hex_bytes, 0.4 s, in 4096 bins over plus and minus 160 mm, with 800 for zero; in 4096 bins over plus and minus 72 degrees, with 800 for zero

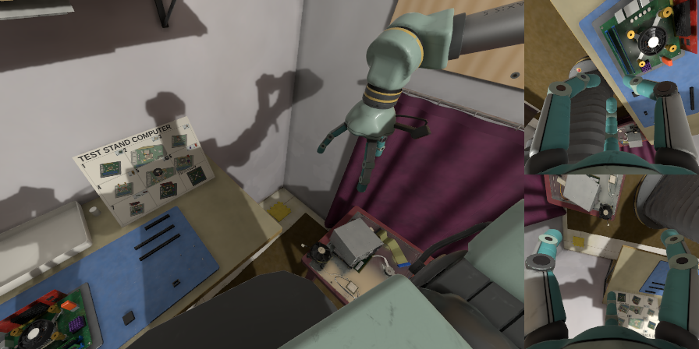R 220 332 375, 0 100 0, -90 0 -43, 142, tips 0 -82 147, 71 41 147, -71 41 147. L -469 507 -1, 0 100 1, -66 0 75, 40, tips 0 28 147, 24 -14 146, -24 -14 147. Base. Camera 1477, 0 71 70, 100 0 0

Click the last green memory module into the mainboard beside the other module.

8008008008008008000008008008008008008008008008007FB7FB792800800800B8A800800800800800800800800800800800800
